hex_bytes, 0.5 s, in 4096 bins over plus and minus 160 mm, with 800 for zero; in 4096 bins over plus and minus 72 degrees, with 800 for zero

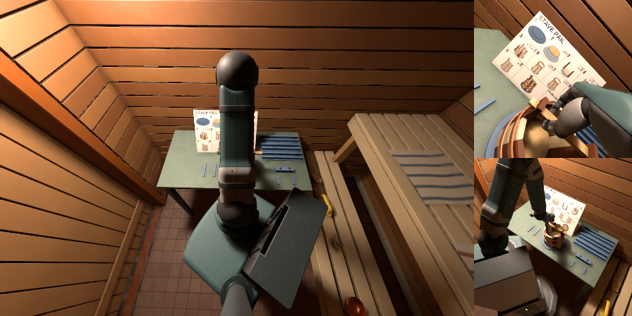R -14 757 546, 1 100 -1, -1 1 100, 4, tips 15 34 124, 15 62 125, 7 45 63. Base. Head -55 56. Camera 1746, 0 83 56, 100 0 0

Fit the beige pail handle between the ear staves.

89A80A7FF80080F7E1FFF800800800800800800800800800800800800800800
